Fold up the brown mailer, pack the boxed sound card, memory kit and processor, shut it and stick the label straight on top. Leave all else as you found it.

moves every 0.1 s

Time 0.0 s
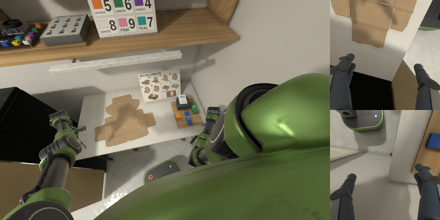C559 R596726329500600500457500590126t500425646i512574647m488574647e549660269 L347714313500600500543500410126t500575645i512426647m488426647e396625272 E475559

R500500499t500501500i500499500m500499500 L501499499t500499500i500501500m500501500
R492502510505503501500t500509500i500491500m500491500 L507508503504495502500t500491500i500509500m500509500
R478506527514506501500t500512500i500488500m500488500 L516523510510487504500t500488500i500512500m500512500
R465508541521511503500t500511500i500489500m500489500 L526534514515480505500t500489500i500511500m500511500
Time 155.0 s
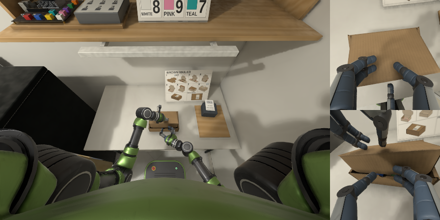C560 R505709325471548583596515525036t500473645i512525646m488526647e576652213 L496698342511593535597497477037t500527645i512473646m488474646e447660245 E500560

hold
hold
R500495483t500496500i500508500m500504500 Lm500500501
R503491469500501501500t500487500i500518500m500512500 L500501498
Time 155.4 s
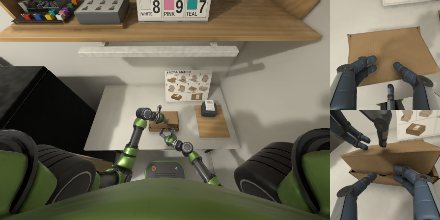C560 R505709324471548583596515524038t500472645i512527647m488527647e577652212 L496698342511593535597497478037t500527645i512473646m488474646e448660245 E500560

R520487472495507504500i500517500m500512500 L500505495500498500500
R540484488490515508500i500508500 L501509493500497500500
R554481502486521510500i500500499 L501515491m500499500
R558481507485523511500i500497500 L500518491
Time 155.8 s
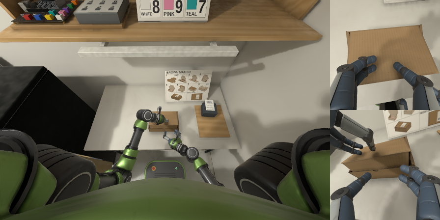C560 R516704318479554581597525509062t500460645i512541647m488538647e578646201 L496701341510593536598497480037t500527645i512473646m488474647e446660243 E500560

R559482511486524510500i500498500 L499521492
R558483515486525510500 L499522494
R556485522485526509500 L500522495
R554488529484527509500 L500521496
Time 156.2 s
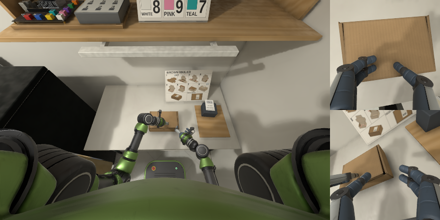C560 R535698322493565576592534479062t500460645i512539647m488539647e561644194 L496707339510593535598497480037t500527645i512473646m488474647e446660241 E500560

R550492537484527508500 L500514498
R547494544483527508500 L499505500499499499500
R543495548482528507500 L493488505496497498500
R542495550481528507500 L484473511493494496500
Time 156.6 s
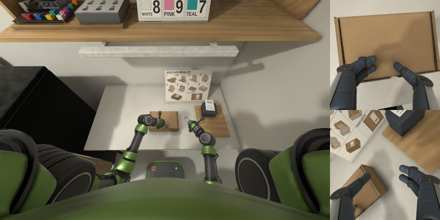C560 R555696337509581558573535441062t500460645i512539647m488539647e555652209 L495710338510593534598496481037t500527645i512473646m488474646e446660241 E500560

R541495550480529506500 L470469521492492495500
R542495551479529506500 L457479527491491495500
R542495551478529506500 L449489532491491496500
R542495551477529507500 L449494531491492496500
